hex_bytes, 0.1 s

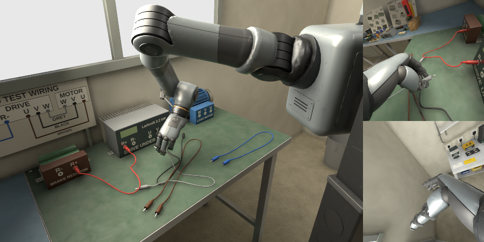R 687 1 1030, -62 39 68, 78 32 53, 96, tips 17 -13 122, 29 106 123, 6 107 125, -18 107 121. L -86 492 740, -25 96 13, 31 -5 95, 6, tips 16 -36 123, 25 -59 125, 6 -58 124, -14 -43 56. Base. Camera 566, -2 46 89, 100 3 0

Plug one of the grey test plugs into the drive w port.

7FC7FF7FB80080080000080080080080080080080080080080080080080194280C7A981D945FFF800800800800800800800800800800800800800800800
